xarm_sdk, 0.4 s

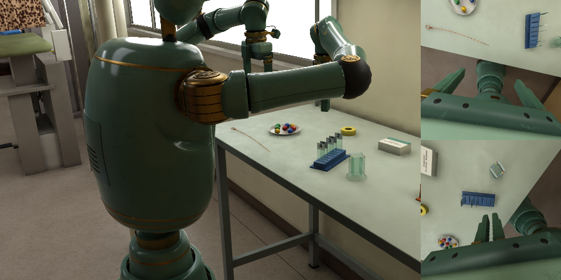R 510 -108 194, -1 0 -100, -75 -66 1, 8. L 403 86 255, 0 0 -100, 0 -100 0, 110. Camera -319 -1151 577, 38 86 -33, 90 -43 -7
right.set_servo_cartesian([510.4, -107.5, 194.0, 179.4, 0.4, -48.8])
right.set_gripper_position(65)
left.set_servo_cartesian([403.2, 85.5, 255.3, -180.0, 0.0, 0.0])
left.set_gripper_position(850)

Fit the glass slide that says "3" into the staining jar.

right.set_servo_cartesian([548.4, -81.3, 141.3, 180.0, -0.1, -65.6])
right.set_gripper_position(71)
left.set_servo_cartesian([403.2, 85.4, 255.4, -180.0, 0.0, 0.0])
